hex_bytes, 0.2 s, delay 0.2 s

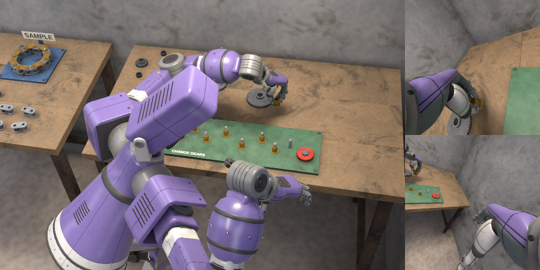R 125 1083 735, 0 100 0, 88 0 47, 96, tips 15 -12 123, 21 106 124, 4 106 125, -13 107 122. L 180 1298 1329, 0 100 0, -83 0 -56, 10, tips 15 -33 123, 24 -59 125, 7 -59 125, -11 -43 56. Base. Camera 1390, -5 74 67, 100 6 0

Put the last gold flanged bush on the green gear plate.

800800800800800800000800800800800800800800800800800800800A308E1802800800800FFF80080B80B7FF7F58087FB801805800800800800800800
